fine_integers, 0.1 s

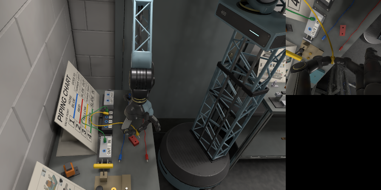R 695 203 182, 3 13 -99, -98 -19 -6, 6, tips 0 -18 158, 30 106 172, 0 12 160, -30 97 175. Camera 958 721 955, -34 -65 -68, -92 38 9
69531,20272,18216,-23322,19112,890,610,0,-1751,15788,3034,10567,17182,0,1190,16038,-3034,9721,17501

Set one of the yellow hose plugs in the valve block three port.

68052,18175,22492,-23703,19678,-763,0,0,-653,15185,3034,10795,17027,0,-604,14941,-3034,9453,17610
